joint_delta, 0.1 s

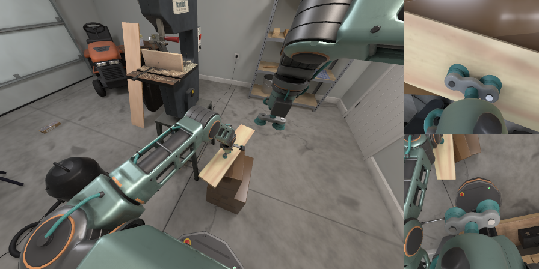R joints 151 4 59 92 64 -60 -5, 457 -35 1102, 0 0 -100, 0 -100 0, 40. L joints 99 -15 4 63 1 -23 90, 664 78 636, 20 -6 -98, -95 25 -21, 0. Torso joints 554. Camera 124 31 1356, 64 26 -72, 38 -92 0

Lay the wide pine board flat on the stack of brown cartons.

R500499499499500500499500 L495501499493500498499500
